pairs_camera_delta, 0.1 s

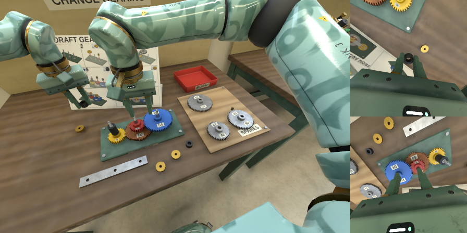R -108 -17 391, 1 67 75, -98 15 -12, 45. L -331 -49 448, 1 66 75, -84 42 -35, 24. Base. Camera 412, 0 -66 -75

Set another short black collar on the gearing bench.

R: position x=-25 y=-5 z=+6 rotation rx=+0.4 ry=-0.3 rz=+0.2 | L: position x=-4 y=+31 z=+38 rotation rx=+0.0 ry=-0.6 rz=-0.1 grip=-6 | base forward=+0 left=+0 turn_left=+0.0
